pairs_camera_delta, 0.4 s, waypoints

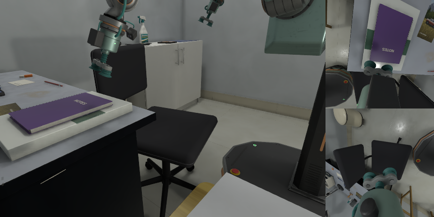R 214 -430 983, -40 83 39, 91 41 5, 40. L -164 -95 507, -35 90 26, -72 -44 54, 40. Camera 926, -3 -93 -37

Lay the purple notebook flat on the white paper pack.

done
